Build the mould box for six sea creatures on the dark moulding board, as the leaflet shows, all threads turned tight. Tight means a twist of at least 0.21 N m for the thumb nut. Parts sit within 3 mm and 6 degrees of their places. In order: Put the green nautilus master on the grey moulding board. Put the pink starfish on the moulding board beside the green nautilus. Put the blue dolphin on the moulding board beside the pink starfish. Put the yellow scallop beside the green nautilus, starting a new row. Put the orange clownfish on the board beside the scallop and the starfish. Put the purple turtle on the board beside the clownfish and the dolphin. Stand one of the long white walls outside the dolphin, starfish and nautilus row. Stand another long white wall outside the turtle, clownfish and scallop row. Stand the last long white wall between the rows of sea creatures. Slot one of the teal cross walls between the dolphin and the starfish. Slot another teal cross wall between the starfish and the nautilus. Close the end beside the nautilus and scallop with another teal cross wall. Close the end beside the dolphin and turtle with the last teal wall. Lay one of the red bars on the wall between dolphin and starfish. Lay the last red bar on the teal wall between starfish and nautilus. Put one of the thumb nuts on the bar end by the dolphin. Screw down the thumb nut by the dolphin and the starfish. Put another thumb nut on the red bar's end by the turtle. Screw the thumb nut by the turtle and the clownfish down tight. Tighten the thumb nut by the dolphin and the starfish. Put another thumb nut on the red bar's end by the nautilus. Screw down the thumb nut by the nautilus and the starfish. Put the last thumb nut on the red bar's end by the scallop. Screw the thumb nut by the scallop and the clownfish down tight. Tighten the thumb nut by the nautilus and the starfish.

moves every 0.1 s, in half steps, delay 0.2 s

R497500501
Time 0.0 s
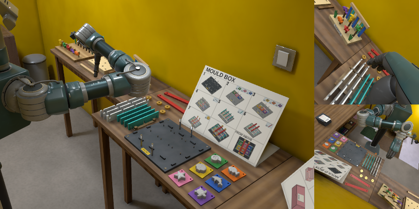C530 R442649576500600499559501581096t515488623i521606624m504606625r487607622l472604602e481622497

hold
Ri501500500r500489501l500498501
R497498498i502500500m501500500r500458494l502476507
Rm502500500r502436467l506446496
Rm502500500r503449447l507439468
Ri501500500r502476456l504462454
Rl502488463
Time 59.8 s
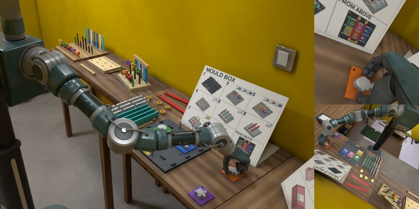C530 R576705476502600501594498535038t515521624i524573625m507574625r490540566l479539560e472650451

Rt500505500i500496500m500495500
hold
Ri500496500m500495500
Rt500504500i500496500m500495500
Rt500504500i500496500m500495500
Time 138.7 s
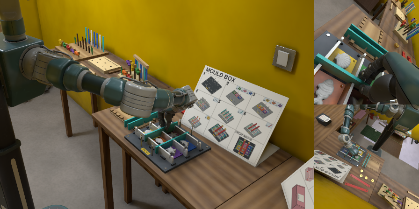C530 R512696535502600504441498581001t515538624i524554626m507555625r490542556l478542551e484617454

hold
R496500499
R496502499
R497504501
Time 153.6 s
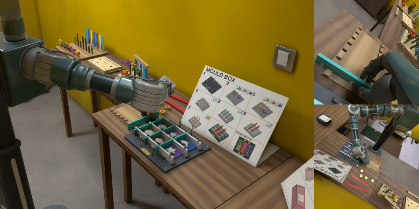C530 R491701564501600502436499577015t515532624i524562625m506562625r490540566l479539559e490625473

Rt500505500i500494500m500496500
Rt500505500i500494500m500496500
Rt500505500i500494500m500496500
Rt500500499i500499499m500496500
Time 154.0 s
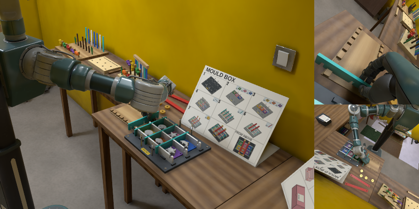C530 R491701565501600502436499577005t515537625i524557626m506558625r490540566l479539559e490625473

Rt500503499i499496499m500499500
Rt500510497i499494498m500498499r500501499l500500499
Rt501516495i498492497m500496497r500500497l500500497
Rt501518494i498491497m499494497
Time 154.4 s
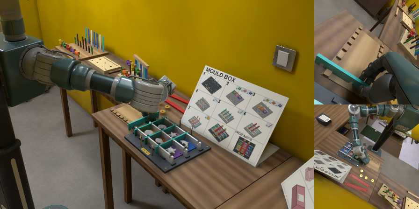C530 R491701565501600502436499577003t515537625i524555626m506555625r490540566l479539559e490625473

Rt501516494r500500497
Rr500500497l501501498
Ri498490496m500494497l501501498
Rr500500497l500501498
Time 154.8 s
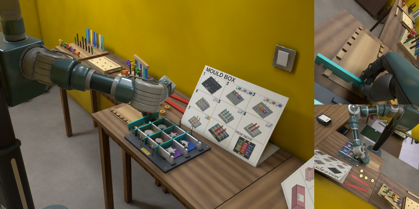C530 R491701565501600502436499577001t515539625i524555626m506555625r491540562l479539556e490625473

hold
R497496501r499500497l500500498
R497484501
R499466497r500501498l500501498
R509442484
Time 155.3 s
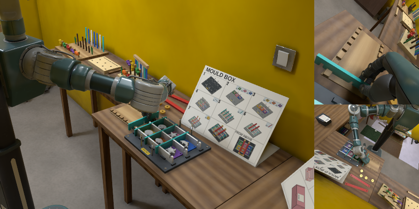C530 R491701565501600502436499577001t515539625i525554626m506555625r490540559l479540554e490625473

R521424466
R541422441500502500500t502516495r499501499l500501499
R558434421
R569454404
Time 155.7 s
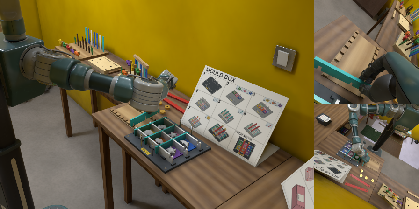C530 R493691562501600502436499577001t515539624i525554626m506555625r491541557l478541552e490622469

R572474399500502500500t503516494r500502499
R573494395
R573506395500504500500
R573512395
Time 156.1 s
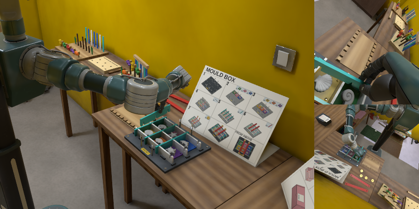C530 R506681544501600502437499578001t515539625i525554626m506556625r490542556l478542551e486616457

R575514396
R575514396497502501500
R570516400
R557518418498502499500
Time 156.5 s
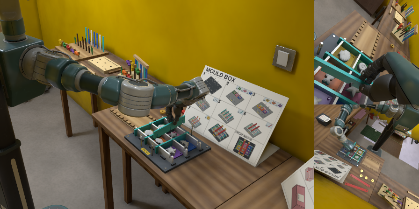C530 R521683523501600503438499579001t515539625i525554626m506556625r490543556l478542551e483614450

R541520438
R520516468
R506512487
hold
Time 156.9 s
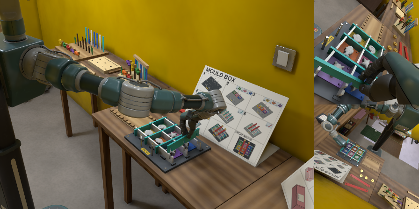C530 R534687505501600502439499580001t515539625i525554626m506556625r490543556l478542551e483615451

hold
hold
R497498501502508501500
R497500501502514504500
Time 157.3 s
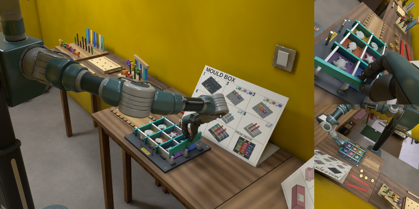C530 R535689504502600502439499580001t515539625i525554626m506556625r490543556l478542551e483616452

R496500499501512503500
R496498499502508501500
hold
R497498501
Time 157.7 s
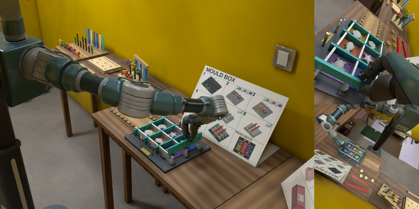C530 R535689504500600503445498584001t515539625i525554626m506556625r490543556l478542551e483616451

hold
hold
hold
R496502499
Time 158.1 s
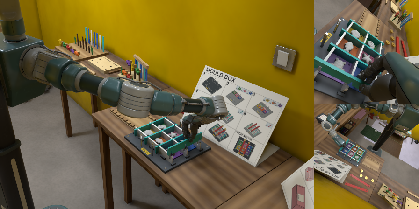C530 R535689504500600503446497584001t515539625i525554626m506556625r490543556l478542551e482616450

R497506501
R497514501
R497518501
R496520499
R497518498t504516494i497490496
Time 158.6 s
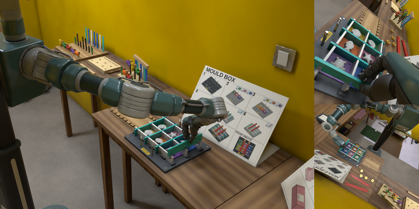C530 R535691504500600503446497584001t515539625i525554626m506556625r490543556l478542551e483616451

R497516498
R497516501
R496514502
R497514501
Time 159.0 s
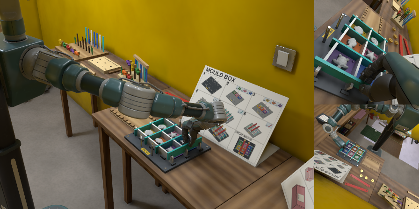C530 R535695504500600503446497584001t516539625i524554626m506555625r490543556l478542551e483617452

R497516501
R497520501
R497520501
hold
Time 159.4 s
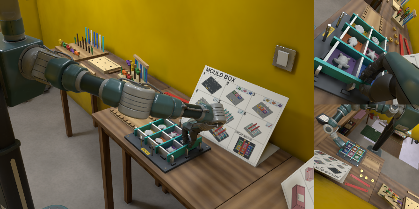C530 R535696504500600504446497584001t516538625i524553626m506555624r490543556l478542551e484618453

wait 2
R497504501
R497496501
R497492501
R496490499
